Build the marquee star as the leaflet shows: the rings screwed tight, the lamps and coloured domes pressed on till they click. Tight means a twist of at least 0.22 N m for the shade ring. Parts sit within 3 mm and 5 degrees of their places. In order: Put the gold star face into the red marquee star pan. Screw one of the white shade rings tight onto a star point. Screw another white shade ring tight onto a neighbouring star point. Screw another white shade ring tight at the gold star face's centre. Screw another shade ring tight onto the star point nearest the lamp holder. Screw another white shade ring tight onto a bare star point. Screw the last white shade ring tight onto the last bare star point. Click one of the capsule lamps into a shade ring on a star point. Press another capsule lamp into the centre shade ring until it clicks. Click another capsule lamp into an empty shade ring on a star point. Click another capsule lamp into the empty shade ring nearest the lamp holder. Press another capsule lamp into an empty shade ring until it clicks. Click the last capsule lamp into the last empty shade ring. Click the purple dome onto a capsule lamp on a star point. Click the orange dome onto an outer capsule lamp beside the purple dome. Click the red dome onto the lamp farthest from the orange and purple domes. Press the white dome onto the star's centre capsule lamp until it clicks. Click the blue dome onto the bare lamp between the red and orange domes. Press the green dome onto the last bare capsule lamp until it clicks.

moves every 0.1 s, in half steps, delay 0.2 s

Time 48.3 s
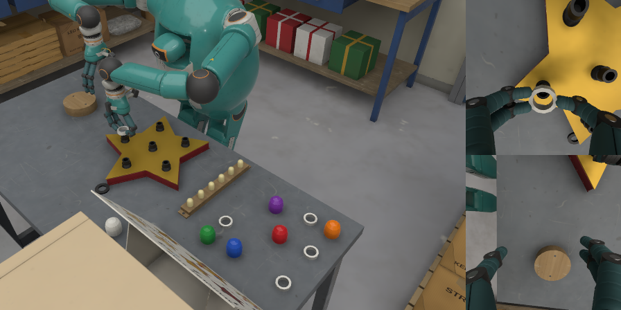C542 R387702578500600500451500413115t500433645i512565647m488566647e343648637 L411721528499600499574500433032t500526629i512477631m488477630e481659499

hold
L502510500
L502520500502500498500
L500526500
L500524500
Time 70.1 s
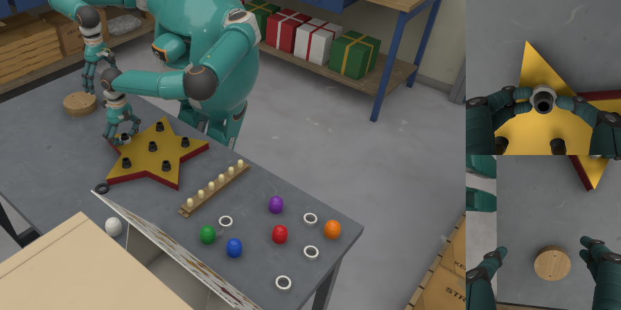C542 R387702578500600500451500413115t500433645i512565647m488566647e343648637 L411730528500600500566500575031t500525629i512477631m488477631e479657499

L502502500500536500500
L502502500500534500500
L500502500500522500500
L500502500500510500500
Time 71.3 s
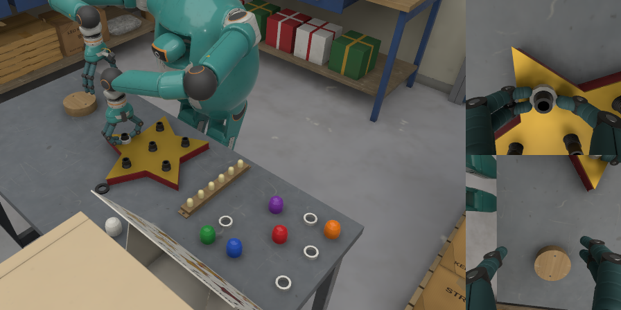C542 R387702578500600500451500413115t500433645i512565647m488566647e343648637 L411730528500600500583500556033t500527629i512476631m488476631e479657499

L504430497500498500500t500506501i500493500m500493500
L514424486500488500500t500503500
L542442459500462500500m500498499
L572468431500436500500
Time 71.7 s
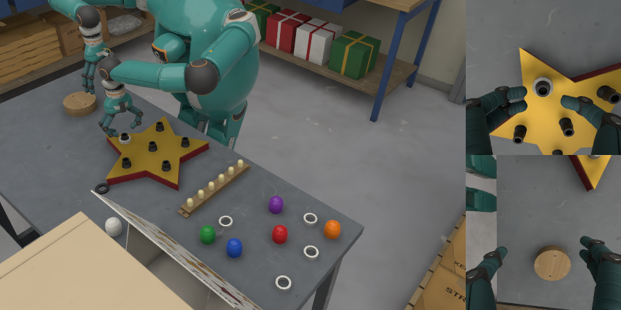C542 R387702578500600500451500413115t500433645i512565647m488566647e343648637 L412718527500600500582500557047t500533630i512469631m488469631e481652499

L588490415500422500500
L590496413500420500500e605482485
L590500415500420498500e602482493
L588500415500418498500e597486501
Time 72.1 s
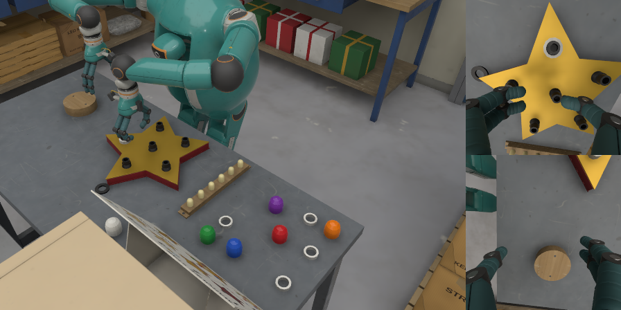C542 R387702578500600500451500413115t500433645i512565647m488566647e343648637 L427712512499600500547501588048t500533629i512468631m488468630e497647494

L590502413500418498500e594488506
L590500413500420500500
L590500413500420500500
L588498413498418500500
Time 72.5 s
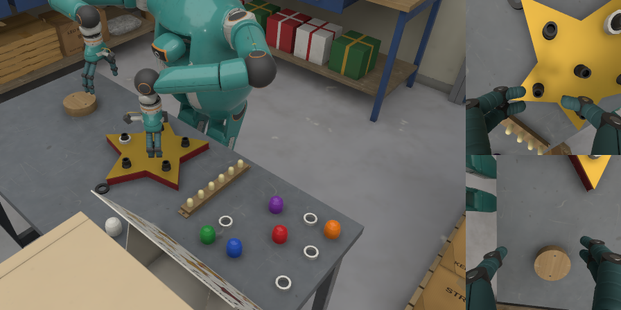C542 R387702578500600500451500413115t500433645i512565647m488566647e343648638 L447712493500600500488500599048t500533629i512468631m488468630e519643494

L588500413498418498500
L588500413500420498500
L590500413500420500500
L590500415498418500500
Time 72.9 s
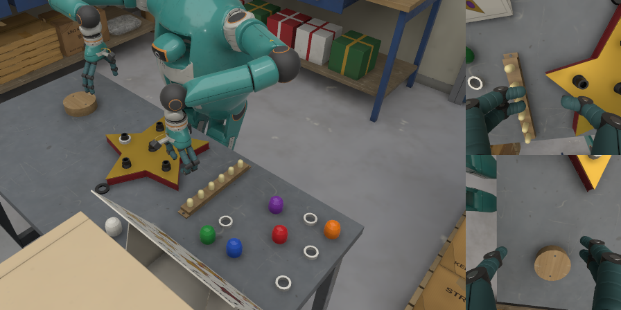C542 R387702578500600500451500413115t500433645i512565647m488566647e343648637 L466712474500600500433500574048t500533629i512468631m488468630e535641498

L590500413498418498500e525494511
L588504415500420498500e515496508
L577524423498430500500e506506501
L565548436498440500500
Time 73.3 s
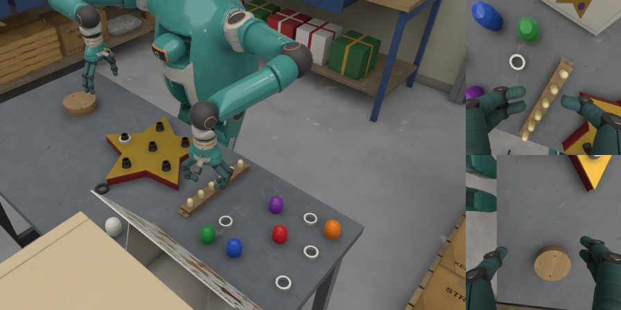C542 R387702578500600500451500413115t500433645i512565647m488566647e343648637 L485712455500600501403500522048t500533629i512468631m488468630e543640501

L539560461498464498500
L516550484498486500500
L502532498
hold
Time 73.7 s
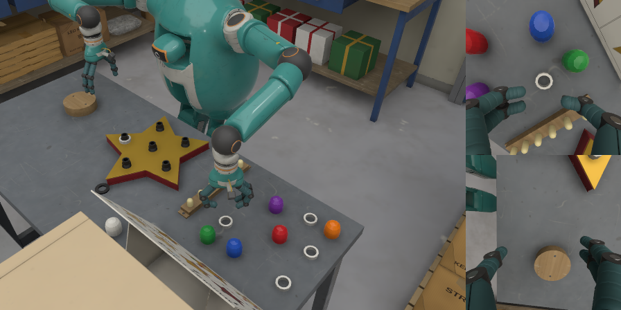C542 R387702578500600500451500413115t500433645i512565647m488566647e343649637 L497722444500600500401500486048t500533629i512468631m488468630e543643500

hold
L500500500
hold
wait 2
L498520500
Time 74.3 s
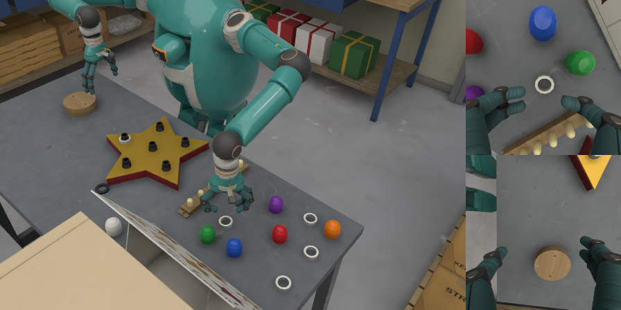C542 R387702578500600500451500413115t500433645i512565647m488566647e343649637 L497725444500600500401500486048t500533629i512468631m488468630e542645500

L496538497500500498500
L496548497
L496546497
L502540500
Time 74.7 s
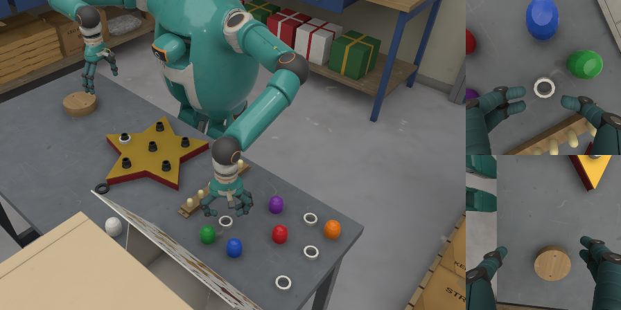C542 R387702578500600500451500413115t500433645i512565647m488566647e343649637 L496730444500600500401500486048t500533629i512468631m488468630e541647499

L500530502t500496500i500504499m500504500
L502518500i500505499m500505500
L500510500t500496500
Lt500494500i500505500m500505500
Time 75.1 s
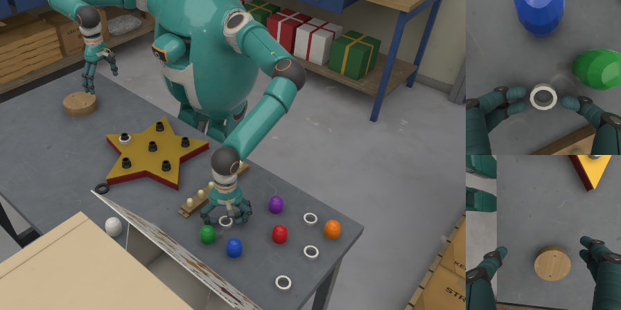C542 R387702578500600500451500413115t500433645i512565647m488566647e343649637 L496738444500600500401500486045t500532630i512469631m488469630e539651498

Li500505500m500505500
L500500500t500496500i500505500m500505500
Lt500502500i500502500m500505500
Lt500500499m500501499
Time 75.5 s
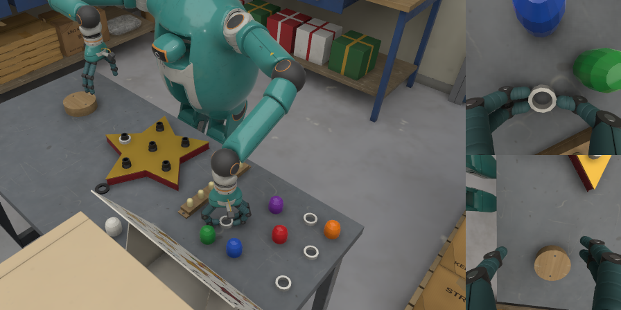C542 R387702578500600500451500413115t500433645i512565647m488566647e343649637 L496738444500600500401500486034t500526630i512475631m488475631e539651498

Lt500496497i500504498m500503498
L500496500t500491496i500506497m500505497
L498472502502496500500t500494498i500504498m500503499
L489446507502490502500t500494499i500506499m500505499
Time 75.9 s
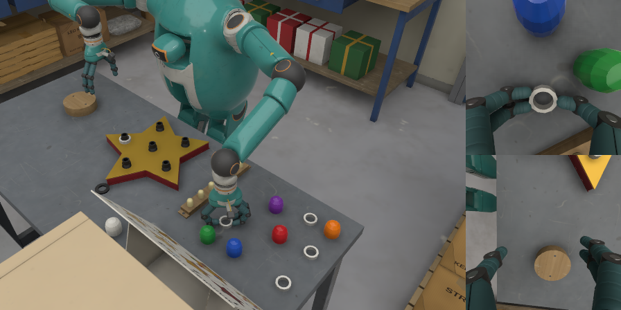C542 R387702578500600500451500413115t500433645i512565647m488566647e343649637 L496738444500600500401500486033t500526629i512476630m488476630e539651498

L465428522500468502500
L438426540500442500500t500493498i500507498m500506498
L418442554500422498500t500492497m500507498
L409466561500410498500t500491496i500509496m500508497e471480492
